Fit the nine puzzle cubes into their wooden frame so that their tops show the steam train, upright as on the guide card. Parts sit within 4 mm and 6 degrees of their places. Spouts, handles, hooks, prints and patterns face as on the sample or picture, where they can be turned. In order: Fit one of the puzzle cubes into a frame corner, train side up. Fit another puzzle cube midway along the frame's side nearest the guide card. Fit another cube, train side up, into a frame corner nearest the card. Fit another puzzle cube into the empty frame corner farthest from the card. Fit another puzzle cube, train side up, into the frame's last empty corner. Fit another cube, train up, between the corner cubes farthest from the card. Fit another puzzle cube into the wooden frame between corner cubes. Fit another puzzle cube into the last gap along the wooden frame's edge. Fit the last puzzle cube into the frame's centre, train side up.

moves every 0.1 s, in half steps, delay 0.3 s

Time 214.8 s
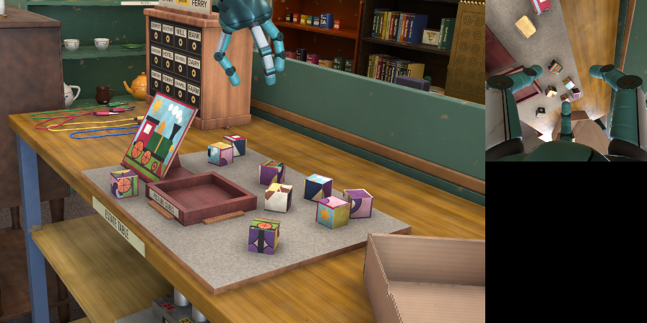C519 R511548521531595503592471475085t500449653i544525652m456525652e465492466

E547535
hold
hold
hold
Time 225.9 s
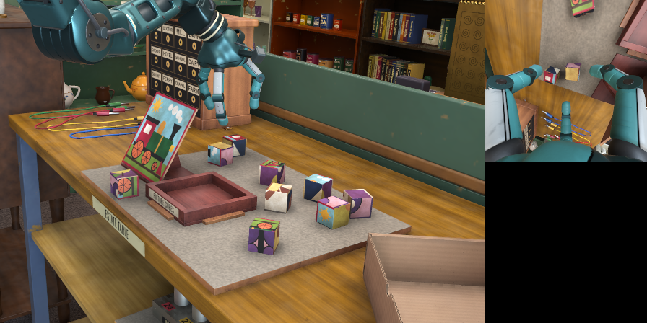C519 R497568532514598516407519470085t500449653i544525652m456525652e442524459

R500542500e500542500
R500540500e500542500
R500532500e502542501
R500520500e502532501
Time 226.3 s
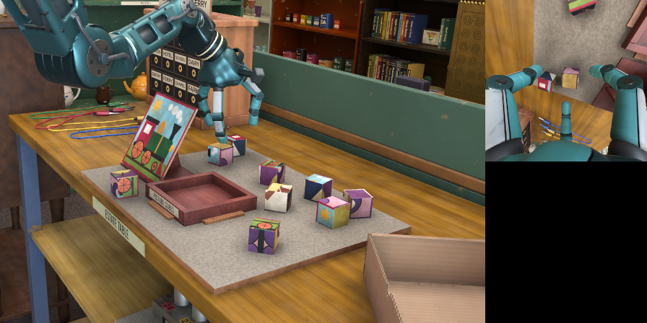C519 R497578532514598516407519470085t500449653i544525652m456525652e442533459

hold
hold
hold
hold
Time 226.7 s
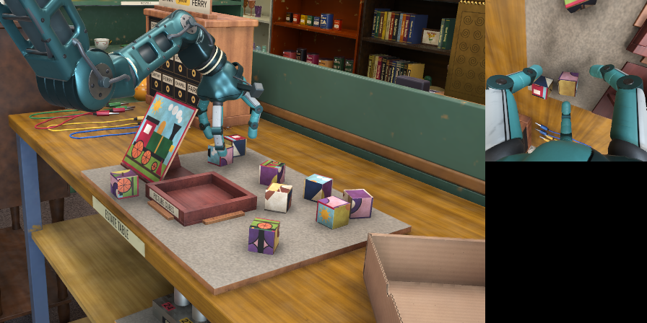C519 R497583532514598516407519470085t500449653i544525652m456525652e442541459

hold
Rt500518500i489494501m497502500
Rt500511503i494496503
Rt500511503i494496503m498501500
Rt500512502i493496502
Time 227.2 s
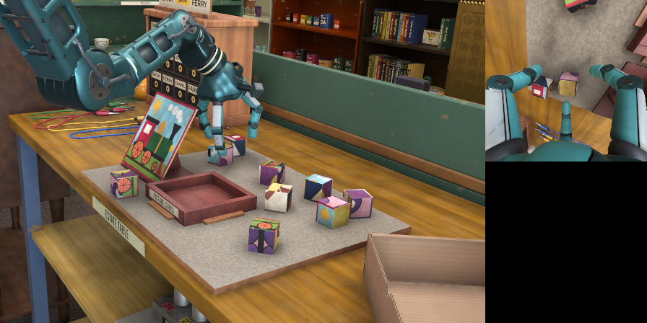C519 R497583532514598516407519470085t500449653i544525652m456525652e442541460

Rt500515500i491495501
Rt500517498i490494500
Rt500517497i489494499
Ri489494499
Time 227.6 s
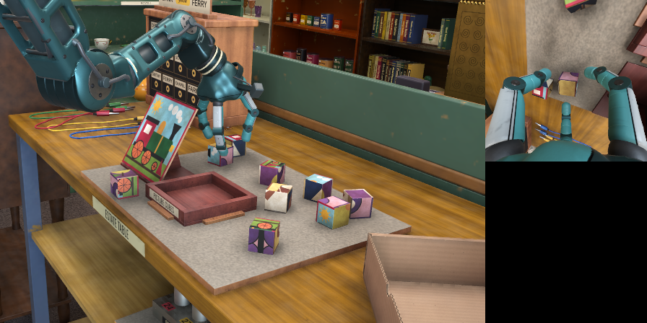C519 R497583532514598516407519470068t500466656i535520655m454527652e442541459

Ri489494498
Ri489494498
Ri491495498
hold
